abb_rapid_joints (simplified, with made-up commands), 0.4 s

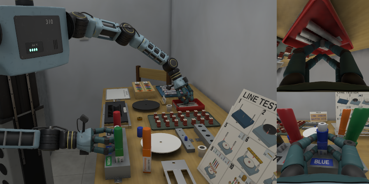R joints -2 32 -56 102 -101 -19 -149, 418 6 82, 77 62 -12, 63 -78 0, 19, tips 19 -18 130, 19 17 131, -19 16 130, -19 -18 130. L joints 64 73 -110 49 156 -31 -157, 478 634 45, 53 -5 -84, 9 100 0, 6, tips 19 10 131, 19 -12 131, -19 -8 129, -19 5 128. Torso joints 775. Base. Camera 865 -627 487, -47 84 -29, 88 48 -2
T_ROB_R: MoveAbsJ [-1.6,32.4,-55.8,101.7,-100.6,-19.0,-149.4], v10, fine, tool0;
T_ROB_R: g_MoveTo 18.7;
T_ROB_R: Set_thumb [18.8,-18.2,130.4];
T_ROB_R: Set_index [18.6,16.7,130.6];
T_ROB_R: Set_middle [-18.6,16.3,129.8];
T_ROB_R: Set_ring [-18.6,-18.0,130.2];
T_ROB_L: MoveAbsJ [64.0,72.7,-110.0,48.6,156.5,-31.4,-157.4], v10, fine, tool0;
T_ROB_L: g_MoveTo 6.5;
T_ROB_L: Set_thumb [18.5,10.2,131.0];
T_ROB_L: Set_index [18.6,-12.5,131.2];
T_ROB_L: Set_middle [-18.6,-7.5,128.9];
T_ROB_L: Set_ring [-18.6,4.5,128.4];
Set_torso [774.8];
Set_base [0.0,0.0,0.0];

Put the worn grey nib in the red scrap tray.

T_ROB_R: MoveAbsJ [-1.4,32.3,-56.0,101.6,-100.8,-19.1,-149.0], v10, fine, tool0;
T_ROB_R: g_MoveTo 3.8;
T_ROB_R: Set_thumb [18.8,19.7,108.1];
T_ROB_R: Set_index [18.6,-34.4,81.5];
T_ROB_R: Set_middle [-18.6,-32.7,75.8];
T_ROB_R: Set_ring [-18.6,32.9,73.6];
T_ROB_L: MoveAbsJ [63.7,72.5,-109.9,48.3,156.7,-31.2,-157.5], v10, fine, tool0;
T_ROB_L: g_MoveTo 24.8;
T_ROB_L: Set_thumb [18.5,19.4,131.1];
T_ROB_L: Set_index [18.6,-21.2,131.2];
T_ROB_L: Set_middle [-18.6,-17.6,130.8];
T_ROB_L: Set_ring [-18.6,16.6,130.3];
